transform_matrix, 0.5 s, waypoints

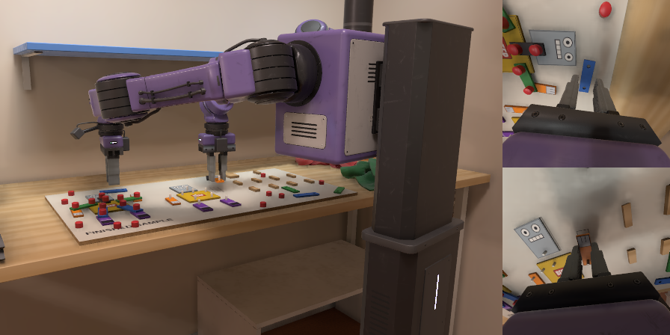R 456 56 48, -1 0 -100, -34 -94 1, 21. L 616 293 46, 0 0 -100, 95 -32 0, 30. Base. Camera -518 834 321, 72 -67 -19, -68 -73 1
right matrix: 0.941 -0.338 -0.006 0.456 -0.338 -0.941 -0.004 0.056 -0.004 0.005 -1.000 0.048; gripper: 0.021
left matrix: 0.318 0.948 0.000 0.616 0.948 -0.318 -0.002 0.293 -0.002 0.001 -1.000 0.046; gripper: 0.030
base: 0.000 0.000 0.000

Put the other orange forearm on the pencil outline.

right matrix: 0.941 -0.338 -0.004 0.456 -0.338 -0.941 -0.001 0.057 -0.003 0.002 -1.000 0.042; gripper: 0.000
left matrix: 0.319 0.948 0.000 0.616 0.948 -0.319 -0.002 0.293 -0.002 0.001 -1.000 0.046
